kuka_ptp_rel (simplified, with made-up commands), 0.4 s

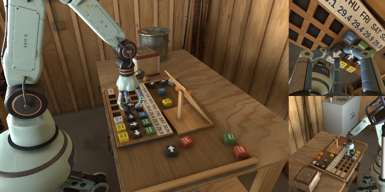R joints -10 3 131 -4 36 98, 313 58 100, 0 -1 -100, 10 -99 1, 40, tips 0 -28 146, 24 14 146, -24 14 146. Torso joints 211. Base. Camera 200 -645 586, 21 82 -53, 96 -27 -4

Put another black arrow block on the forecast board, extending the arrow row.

PTP_REL {A1 -4.93, A2 2.24, A3 0.84, A4 -1.78, A5 -3.25, A6 -0.68}
GRIP(25.0)
